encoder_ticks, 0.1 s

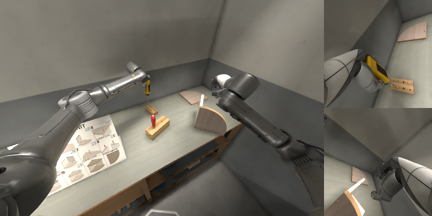R joints 40 47 -30 123 16 -85 47, 692 -256 360, 42 -12 -90, 91 8 41, 48, tips 13 19 134, 25 83 135, 6 83 135, -11 84 131. L joints 69 35 -57 65 54 -59 33, 869 176 243, 2 -1 -100, -98 20 -2, 35, tips 14 -25 134, 29 -74 136, 8 -77 135, -11 -66 130. Torso joints 825. Base. Head 4 42. Camera 142 6 711, 74 5 -67, 7 -100 0
2504,2580,1702,3451,2229,1080,2579,48,13,19,134,25,83,135,6,83,135,-11,84,131,2832,2443,1401,2788,2659,1374,2425,35,14,-25,134,29,-74,136,8,-77,135,-11,-66,130,825,0,0,2048,2095,2523

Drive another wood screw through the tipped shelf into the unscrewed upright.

2503,2580,1702,3452,2228,1080,2580,49,14,18,133,25,83,135,6,83,135,-11,84,131,2814,2435,1377,2774,2642,1413,2443,20,29,-74,111,21,-41,122,6,-58,128,-11,-67,130,826,0,0,2048,2095,2524
